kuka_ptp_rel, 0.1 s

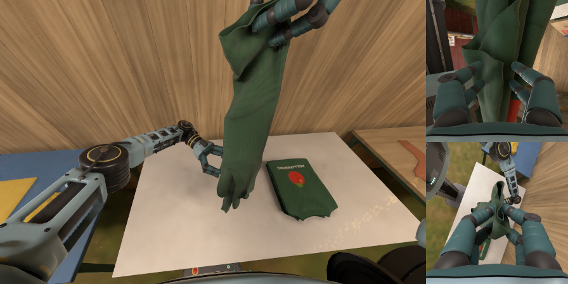R joints 137 43 -81 89 -40 99 -138, 361 -101 801, 9 49 -86, 89 35 29, 0, tips 19 -1 131, 19 11 132, -19 8 132, -19 -8 132. L joints 74 4 -105 41 -14 94 -24, 413 -69 381, -73 -65 -21, 67 -74 0, 45, tips 19 31 131, 19 -30 131, -19 -30 131, -19 30 131. Torso joints 940. Base. Head -5 48. Camera 133 -9 838, 67 -6 -74, -9 -100 0

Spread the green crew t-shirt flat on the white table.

R: GRIP(0.3)
